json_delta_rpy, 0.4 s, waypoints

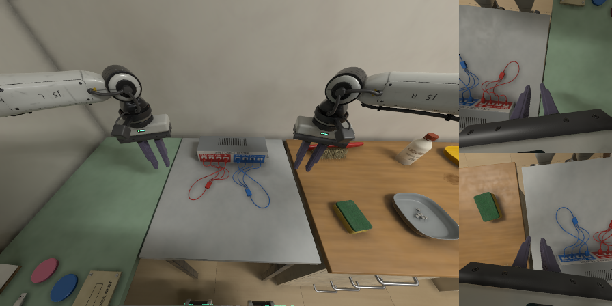R 474 -235 139, 0 0 -100, 26 97 0, 25. L 479 232 140, 0 0 -100, -23 97 0, 25. Base. Head 1 46. Camera 150 1 528, 70 1 -72, 1 -100 0

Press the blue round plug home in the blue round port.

{"right": {"position": {"x": 84.8, "y": 84.5, "z": -56.8}, "rotation": {"roll": -0.1, "pitch": 0.0, "yaw": 11.1}, "grip": 0.19}, "left": {"position": {"x": 0.4, "y": -0.3, "z": -0.4}}}
